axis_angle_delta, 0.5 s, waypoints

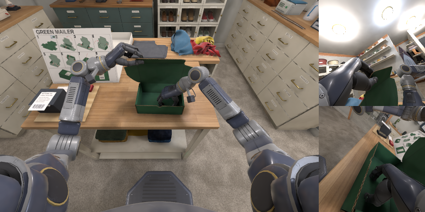R 490 -45 17, 1 0 -100, 10 100 0, 45, tips 15 16 124, 23 78 124, 6 74 125, -10 41 61, -21 40 55. L 546 76 255, 15 -90 -40, -29 35 -89, 0, tips 22 -43 123, 23 -58 127, 7 -49 124, -10 -43 56, -22 -42 51. Base. Head 0 54. Camera 100 0 543, 59 0 -81, 0 -100 0

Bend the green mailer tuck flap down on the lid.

right position: 0.0 -0.1 -1.7; rotation: 0.21 0.83 0.51 0.5; gripper: 3.0; thumb: 0.1 0.9 0.0; index: 0.0 -0.4 0.1; middle: 0.0 -0.1 0.0; ring: 0.0 0.1 -0.2; little: 0.1 0.0 -0.1
left position: 0.5 -0.2 -1.4; rotation: 0.39 -0.89 -0.25 5.2; gripper: 0.0; thumb: -0.7 -3.4 -2.0; index: -0.6 2.7 -1.3; middle: -0.2 1.1 -0.7; ring: 0.0 0.0 0.0; little: 0.1 0.0 0.0
base: 0.0 0.0 0.0
head: -0.1 -0.1
